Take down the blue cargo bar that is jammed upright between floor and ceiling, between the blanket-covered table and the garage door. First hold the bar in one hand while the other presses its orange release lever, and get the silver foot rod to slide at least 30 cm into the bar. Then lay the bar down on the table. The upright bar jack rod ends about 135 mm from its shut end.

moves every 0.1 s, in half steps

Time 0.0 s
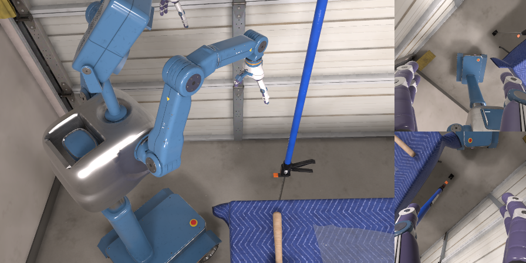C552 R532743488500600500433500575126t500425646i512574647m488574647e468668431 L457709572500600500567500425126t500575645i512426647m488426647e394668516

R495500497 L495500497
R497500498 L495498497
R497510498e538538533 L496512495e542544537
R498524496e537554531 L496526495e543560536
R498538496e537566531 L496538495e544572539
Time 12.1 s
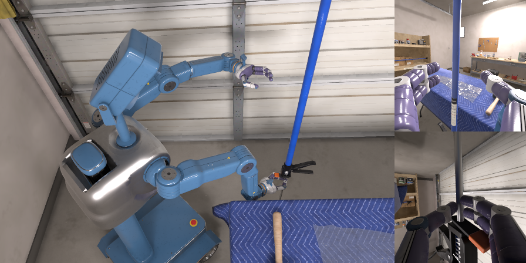C552 R577897475581532550447501585004t500488645i512508645m488511646e515798442 L546756515558483420419501441065t500542646i512460647m488460647e438751522

R497496501508500491500
R499494502507500493500
R498494499
hold
hold
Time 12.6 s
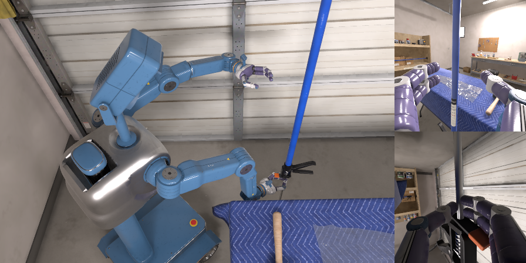C552 R577897475582526550448501585004t500488645i512508645m488511646e513801442 L547756515558483420419501441065t500542646i512460647m488460647e438751522

R493494500
R492494504
R489496509501498498500
R484496513499498497500
R481498518498500499500
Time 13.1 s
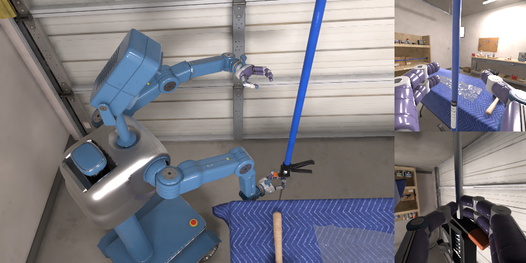C552 R576897477583525550447503585004t500488645i512508645m488511646e513802443 L547756515558483420419501441065t500542646i512460647m488460647e438751522

R478498519498500499500
R478500519497498498500
R479502517
R480502516498500499500
R480502516498500499500i500488495m500483492
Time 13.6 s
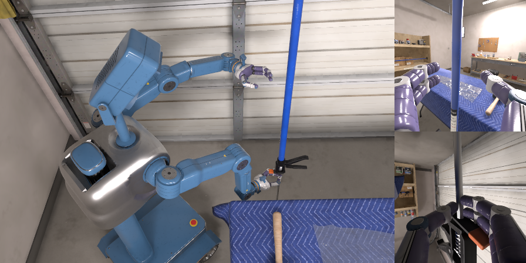C552 R571897482584524550448507585004t500488645i512508645m488511646e509803448 L546756515558483420419501441065t500542646i512460647m488460647e438751522

R481502518496500499500
R481502518
R482504517497498501500
R484504513498500499500
R485504512498500499500
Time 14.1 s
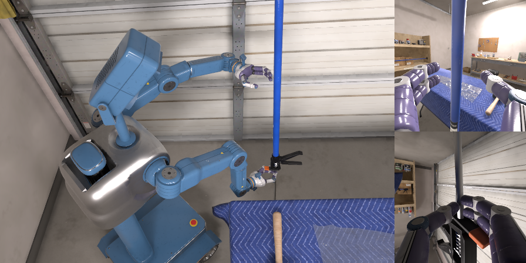C552 R566898487584523549448512585000t500492643i512508645m488511646e506804453 L546756515558483420419501441065t500542646i512460647m488460647e438751522

R490500512498500499500t500514493m500482492
R488498511t500513493i500487494m500484493
R486498507500500500500
R490494508500500500500t500508496i500493497m500489495
R491492503500500500500
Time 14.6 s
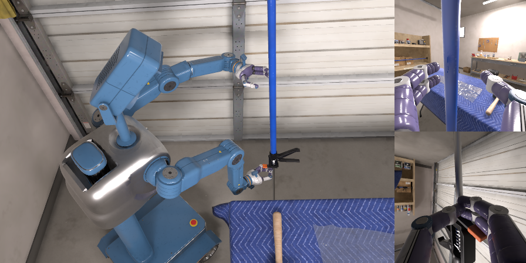C552 R563900491585523548448515584000t500499640i512504643m488507645e503805456 L547756515558483420419501441065t500542646i512460647m488460647e438751522

R493492503500500500500t500507496m500489495
R494492501t500508495i500492496m500488495
Ri500491496
Rm500487494
R503490495t500508495
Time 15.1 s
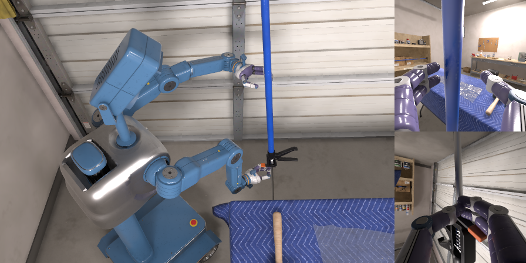C552 R561900493585523548448516584000t500499640i512504644m488507645e502805458 L546756515558483420419501441065t500542646i512460647m488460647e438751522

hold
Rm500488494
R501490496
L485506490t500494500i500506500m500506500
Rt500506497i500493497m500490496 L495504485499496504500t500488500i500512500m500512500
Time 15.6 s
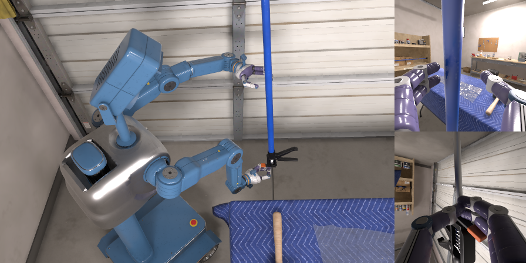C552 R561900493584523548448516584000t500499640i512504644m488507645e502805458 L547756515558483420419501441063t500541646i512460647m488460647e438752522

Rt500501500i500498499m500494498 L504500479499494504500t500492500i500508500m500508500
Rt500494503i500503501m500499500 L504494476501494503500t500494499i500505499m500505499
Rt500490503i500506502m500502501 L496492481499496502500t500496500i500504500m500504500
Rt500494502i500503501m500499500 L488492485t500492498i500506499m500506499
R502490497503500499500 Lt500498500i500503500m500503500
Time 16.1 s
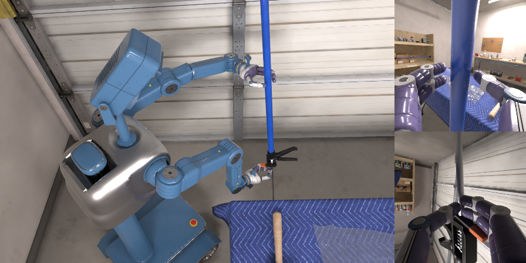C552 R561900492585523548448516584001t500491643i512508645m488511646e502805458 L552756513562484423422498438041t500529645i512471646m488471646e439755521

Rt500502500i500498500 Lt500493498i500505499m500505499
Rm500495499 Lt500497501i500504501m500504501
hold
Lt500498501i500503501m500503501
L474498485t500496500i500505500m500505500
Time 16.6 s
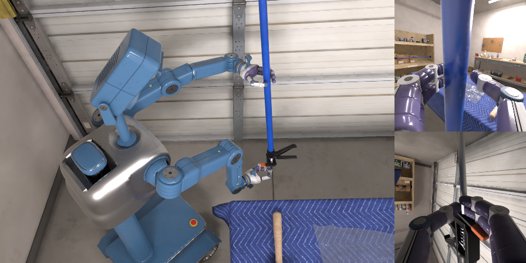C552 R561900493585523548448516584000t500493643i512506645m488515648e502806457 L552756514562484423422498438031t500524645i512476647m488476647e440756522

Rm500491497 Lt500495500i500505500m500505500
Lt500496500i500505500m500505500
Lt500496500i500505500m500505500
Lt500496500i500505500m500505500
Lt500496500i500500499m500500499
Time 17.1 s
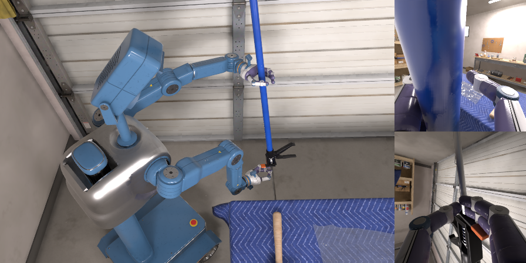C552 R561902492585523548448518583000t500493643i512506645m488511647e502807457 L553756514562484423422498438018t500518645i512483647m488483647e439756522

Lt500496501i500499500m500498500
Rt500501500i500499500 Lt500496500i500498500
Lt500495500
Lt500495500
Lt500495500
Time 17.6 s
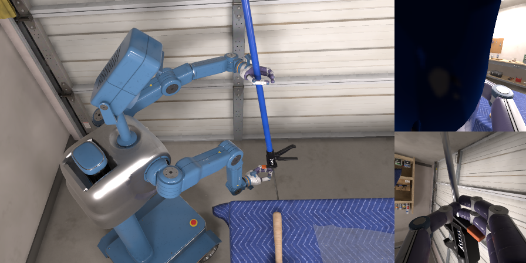C552 R562902491585522548448518584000t500493644i512505645m488505645e502807457 L553756514562484423422498438013t500511645i512481647m488481647e439756522

Rt500502499 Lt500495500
Rt500502499i500499499m500498499 Lt500498499i500502499m500502499
Rt500503499i500498499 Lt500493496i500507498m500507498
Rt500503499m500497499 Lt500487492i500513495m500513495
Lt500482489i500516494m500516494
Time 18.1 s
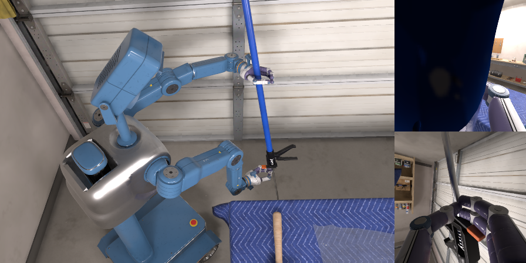C552 R562902491585522548448518584000t500494643i512505645m488505645e502807457 L552756515562484423422498438000t500502642i512487645m488487645e439756522

Rt500501500i500501500m500501500 Lt500487492
Rt500499500 Lt500492497i500508498m500508498
Lt500499500i500502500m500502500
Lt500504504i500497502m500497502
Rt500501500i500499500m500499500 Lt500507504i500495502m500495502
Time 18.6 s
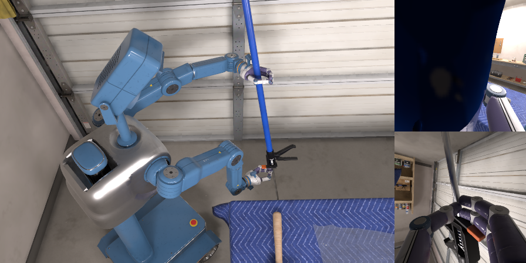C552 R562902491585522548448518584000t500494643i512506645m488505645e502807457 L553756514562484423422498438000t500498641i512490644m488491644e439756522

hold
hold
Lt500495497i500505498m500504498
Lt500486492i500511495m500511495
Lt500484490i500514494m500514494
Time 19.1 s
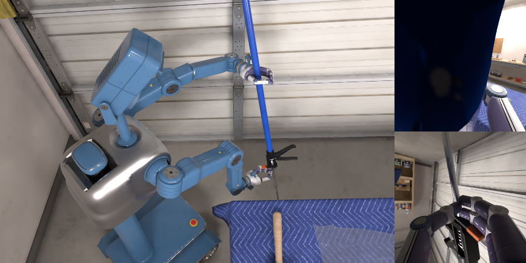C552 R562902491585522548448518584000t500494644i512505645m488505646e502807457 L553756514562484423422498438000t500499642i512490644m488490644e439756522

Lm500511496
Lt500494497i500506498m500506498
Lt500500501i500501501m500501501
Lt500506503i500496502m500496502
Lt500506503i500496502m500496502
Lt500504502m500497501
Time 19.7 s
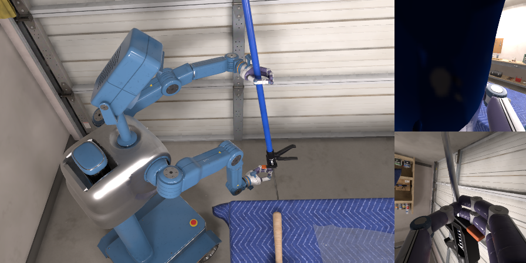C552 R562902491585522548448518584000t500494644i512505645m488505646e502807457 L553756514562484423422498438000t500502643i512488646m488489646e439756522

Lt500499500i500501500m500501500
Lt500490495i500509497m500508497
Lt500483490i500515494m500514494
Li500513494
Lt500491496i500508497m500508497
R498478503 Lt500498499i500503499m500503499
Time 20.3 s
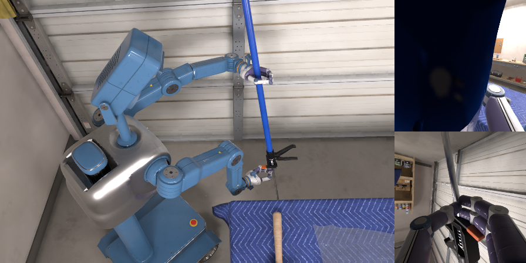C552 R562902491585522548448518584000t500494644i512505645m488505646e502807457 L553756514562484423422498438000t500497641i512492644m488492644e439756522

R498480503 Lt500505502i500497501m500497501
R501486503 Lt500505502i500497501m500497501
R502490501
R501494498
R499496497i500499500 Lt500493497i500506498m500506498
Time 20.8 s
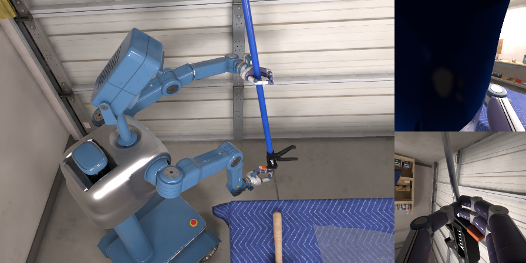C552 R562904491585522548448517584000t500494644i512505645m488505646e502810456 L553757514562483423422498438000t500502644i512489646m488489646e440756522

R499496497t500502499m500499499 Lt500485492i500512495m500512495
R501496498 Lt500483490i500514494m500514494
R498494499t500502500 Lt500487492i500511495m500511495
R501496498 Lt500495497i500505498m500505498
Lt500501500i500500501m500500501
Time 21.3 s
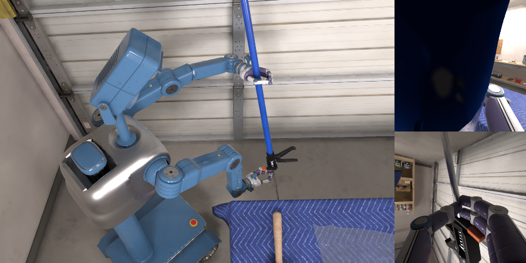C552 R562906490585522548448516584000t500495644i512505645m488505645e501812455 L552756514561483423422498438000t500497642i512492645m488492645e440756522

Lt500505502i500497501m500497501
hold
hold
R500494500 L477492480504498501500t500501501
R501498498 Lt500493497i500506498m500506498
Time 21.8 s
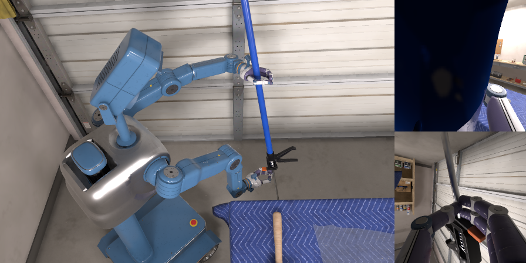C552 R562907490585522548448516584000t500495644i512505645m488506645e501812454 L552756514562483423422498438000t500502644i512489646m488489646e440756522

R502504497 Lt500485492i500512495m500512495
R502506497 Lt500482490i500515494m500515494
R502506497 Lt500490494i500509496m500509496
R502502497 Lt500497498i500503499m500503499
Lt500504501i500498501m500498501
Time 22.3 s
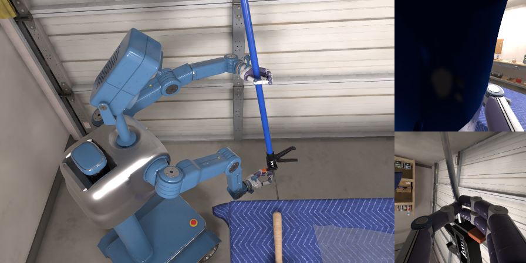C552 R563909489585522548448516584000t500495644i512505645m488506645e500816453 L552756514562483423422498438000t500498642i512492645m488492645e440756522

Lt500504501i500497501m500497501
Lt500503501i500498501
Lt500501501
Lt500496499i500503499m500503499
R501496498498500499500t500495500i500504500m500503500 Lt500488494i500510496m500510496
R501496498497498493500t500486501i500514501m500513501 Lt500482489i500516493m500516493
